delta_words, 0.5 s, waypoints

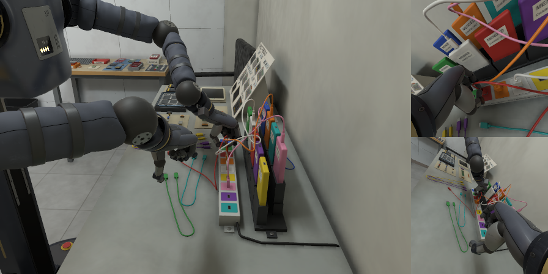R -71 351 581, 1 97 24, 46 -21 86, 44, tips 15 6 120, 15 87 121, 6 43 74, -10 41 65, -21 39 59. L 74 467 887, 9 100 3, -97 9 -23, 0, tips 17 -38 106, 19 -53 108, 6 -45 63, -10 -43 56, -22 -42 51. Base. Camera 1265, 0 44 90, 100 -1 0

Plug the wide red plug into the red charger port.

R right 2 tipaway 0 close 1t500500500m500500499r500500500l500500500 L left 2 down 17 away 2 tipleft 1t505476483i506523481m500500500r500500500l500500500 B500500500
